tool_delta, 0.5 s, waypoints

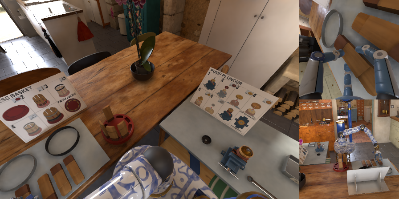R -584 762 23, -53 64 55, 45 77 -46, 40, tips 0 -22 142, 28 10 145, -30 11 145. Base. Camera 1586, 0 76 65, 100 0 0

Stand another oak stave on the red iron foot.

R580432471476512522483t500502499i481495493m520494493 B500500500
